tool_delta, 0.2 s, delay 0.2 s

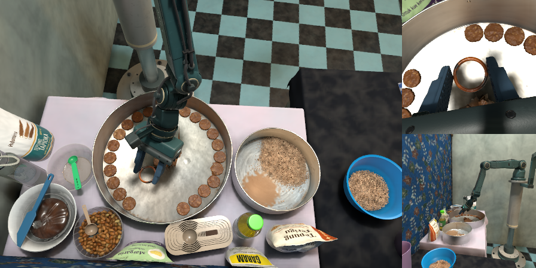R -121 688 173, -32 77 -55, -87 0 50, 44. Camera 1262, 2 93 38, 100 -2 0

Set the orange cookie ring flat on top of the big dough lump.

R450499466507500492496
